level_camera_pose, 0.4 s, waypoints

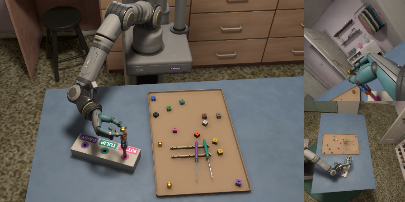R -91 839 698, 96 5 -28, -28 0 -96, 5, tips 13 28 104, 13 53 105, 5 36 62. Base. Camera 1852, 0 71 70, 100 0 0
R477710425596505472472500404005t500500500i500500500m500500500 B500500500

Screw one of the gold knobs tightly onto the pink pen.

R478709425555505416416500445000t501509497i501491497m500500496
